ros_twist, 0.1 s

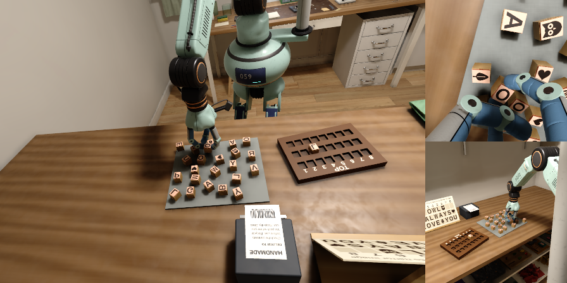R 572 -32 868, 0 0 -100, 99 14 0, 29, tips 0 28 102, 18 9 147, -17 9 146. Camera 1024 230 1356, -64 -35 -68, -32 93 -17

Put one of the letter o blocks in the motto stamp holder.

twist: {linear: {x: 0.008, y: 0.161, z: 0.120}, angular: {x: 0.01, y: -0.02, z: 1.08}}
gripper: {position: 0.014}
thumb: {thumb_x: 0.000, thumb_y: 0.000, thumb_z: 0.000}
index: {index_x: 0.000, index_y: 0.000, index_z: 0.000}
middle: {middle_x: 0.000, middle_y: 0.000, middle_z: 0.000}
